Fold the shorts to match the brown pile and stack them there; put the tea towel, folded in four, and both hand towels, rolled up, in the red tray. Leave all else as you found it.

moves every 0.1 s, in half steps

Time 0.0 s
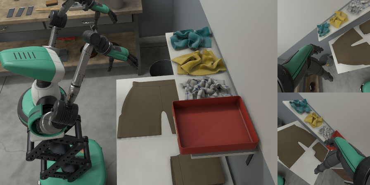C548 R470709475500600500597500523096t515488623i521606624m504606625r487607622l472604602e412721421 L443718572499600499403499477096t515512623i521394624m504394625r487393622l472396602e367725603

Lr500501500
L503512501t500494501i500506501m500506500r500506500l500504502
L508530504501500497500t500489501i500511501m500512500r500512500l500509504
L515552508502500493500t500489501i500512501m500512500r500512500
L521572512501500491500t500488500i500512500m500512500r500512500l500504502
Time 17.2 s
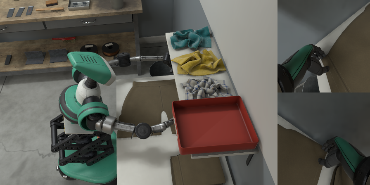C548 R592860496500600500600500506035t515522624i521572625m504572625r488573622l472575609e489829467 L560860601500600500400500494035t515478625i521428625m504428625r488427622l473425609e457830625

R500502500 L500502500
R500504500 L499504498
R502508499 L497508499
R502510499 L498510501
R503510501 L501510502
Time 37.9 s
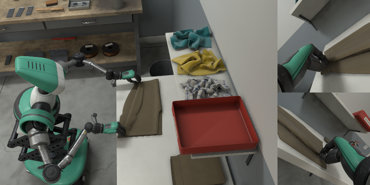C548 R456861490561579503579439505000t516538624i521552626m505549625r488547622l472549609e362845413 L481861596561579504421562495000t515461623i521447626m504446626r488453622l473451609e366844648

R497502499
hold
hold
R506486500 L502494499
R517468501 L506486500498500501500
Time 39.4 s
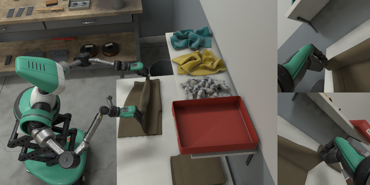C548 R485823491555584503583445505000t516538624i521552626m505549625r488547622l472549609e387835428 L496843597555583503417555495000t515461623i521447626m504447626r488453622l473451609e380838641

R566442501501500502500 L535470503501500502500e527480480
R566450503501500502500 L534474501501500502500
R572458501 L536478500499500503500
R578462501500502500500 L539482502499500504500
R582466500501502502500 L540480501
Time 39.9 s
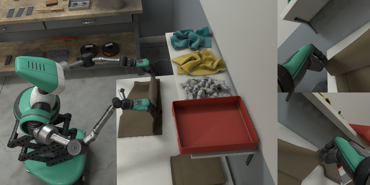C548 R505811492552585503585448505000t516538624i521552626m505549625r488547622l472549609e399826442 L507837598552585503415552495000t515461624i521447626m504447626r488453622l473451609e388834634

R580468500 L540482501501500502500
R574470500498500501500 L536484500501500502500
R566474501498500501500 L530486500501500502500
R548482499500502500500 L522490501501500502500
R527490497500502500500 L513494502499500503500
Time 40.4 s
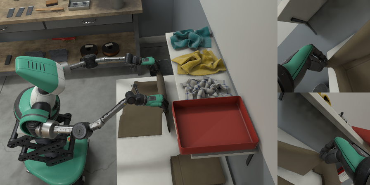C548 R521805493549587504587451505000t516538624i521552626m505549625r488547622l472549609e405813461 L515835598550586503414550495000t515461624i521447626m504447626r488453622l473451609e394830626

R501500497499502498500 L500498500500500500500
R478510497 L485502499501500496500
R454522495500500494500e485546431 L472508499
R435528496500500494500e474552418 L464510500501498496500
R423536497e469550422 L460514499501500496500
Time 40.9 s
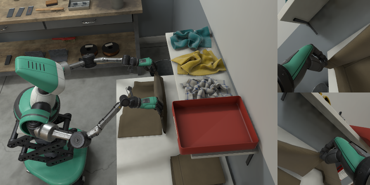C548 R511809492553585503585447505000t516538624i521552626m505549625r488547622l472549609e403820451 L509836598553585504415553495000t515461624i521447626m504447626r488453622l473451609e391833630

R419540498501500497500 L458518500499500496500
R423542498 L460518499499500498500
R430542498499500498500 L463518498501500497500
R436542498499500498500 L468518498
R442544498 L468520500499500498500e476504523
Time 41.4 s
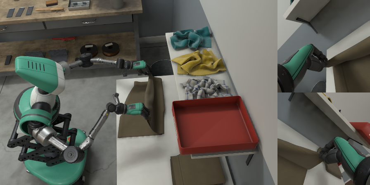C548 R493821492556583503583444505000t516538624i521552626m505549625r488547622l472549609e393832435 L500842597555583504417555495000t515461623i521447626m504447626r488453622l473451609e384837637

R444546498500500500500 L470520500
R444548498501500497500 L470522500499500498500
R444552498e457520462 L472524499501500497500
R447554499 L473524501501500497500
R451554498499498498500 L474524498499500498500
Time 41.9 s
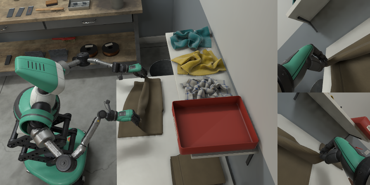C548 R478835491557582503582443505000t516538624i521552626m505549625r488547622l472549609e383839425 L492848597557582504418557495000t515461623i521447626m504447626r488453622l473451609e377839642

R453554499 L475526500499500498500
R458552500499500498500 L477526499499500498500
R460550499 L477524499501500497500
R464548500 L478522499501500497500
R470544500501500497500 L481520500499500496500
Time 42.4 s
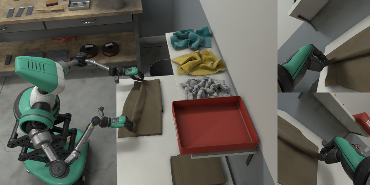C548 R468847491559581503581441505000t516538624i521552626m505549625r488547622l472549609e373843419 L486854597559581504419559495000t515461623i521447626m504447626r488453622l473451609e372842645

R472542499 L483520499
R475542500499500498500e477504487 L485520499501500497500
R477540501499500498500 L485518501501500497500
R481538500499500498500 L485520501
R485532499499500498500 L489516499499500498500
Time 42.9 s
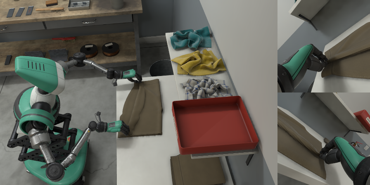C548 R462859491561579503579439505000t516538624i521552626m505549625r488547622l472549609e367846416 L482860596561579504421561495000t515461623i521447626m504447626r488453622l473451609e368843647

R491522499 L493510498
R496510499 L496504499
R498502501
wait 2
Rt503532484 Lt504470486l499500500
Rt502521491i499490496m499499498r499507501l499506501 L500498500t502481492i499512495m500503497r499493501l498494501
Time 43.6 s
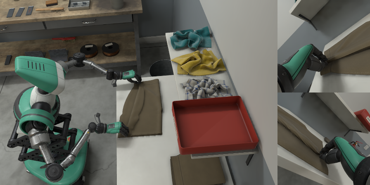C548 R461861490561579503579439505000t516538624i521552626m505550625r488547622l472549609e365847416 L481861596561579504421561495000t515460624i521447626m504446626r488453622l472451609e367844647

Rt500498499i500510501m499510499r499518501l497517501 L500496500t500504499i500493499m500489499r499480502l497482501
R497496499501500502500t499481500i500520500m499520500r499528501l499523500 L498496501t500520501i500482500m500480500r499472501l500475500
R496494499t499477501i499520500m500519501r500519499l501522499 L496496499501500502500t500524501i499479499m500483499r500480500l501481499
R496494499t499481501i500516499m500514501r501508498l503509499 L496496499i500483499m500487500r501492498
R494498500499500503500m500509500r501504499l502507499 L496496499501500502500t500508500i500493499m500495500r501496498l501494499
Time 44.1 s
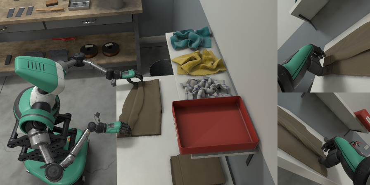C548 R460860490560580504580440505034t515524624i521574626m504572626r487572622l472574610e365846415 L481860596560580504421560495039t515480624i521425625m504426625r487427622l472426609e367843648

R494500500t500490500 L494496500499500503500t500504500
R494498500501500502500 L494496500499500503500
R491498499501500504500t499490500 L492494501501500502500
R487498498500500506500 L487494498499500504500t499503501
R483498499498500507500 L484496497500500506500
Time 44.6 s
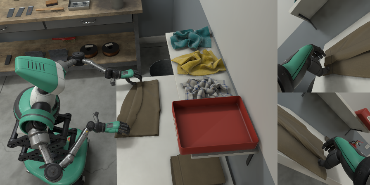C548 R458859490558581504581442505042t515518624i521575626m504576625r487575622l473578609e365845415 L479860596558581503419558495043t515482624i521425625m504425625r487424621l472422609e366842649

R477498499498500507500 L480496498501500508500
R472496497501500508500t499495501 L474496498501500508500t499500500
R470496498501500508500 L470494500499500509500t500499500
R470494498501500508500t500497501 L470494500499500509500e487480513
R475492500499500509500t500499501 L475490500499500509500t500498500
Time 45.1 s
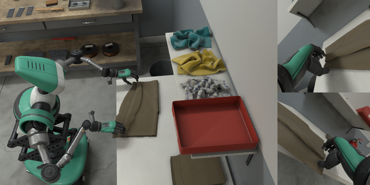C548 R450859490551586503586449505047t514513625i521575626m504576625r487575622l473578609e362842412 L471859596551586503414551494043t515483625i521425625m504425625r487424621l472422609e364839651

R483486499499500511500t500501500 L478486499499500511500
R487474500500500513500t500505500 L480476498500500513500
R489460499499500515500 L483462499499502515500
R491446499499500517500t500504500 L485446499499502517500
R493438498499500517500e530476509 L487438498499500517500
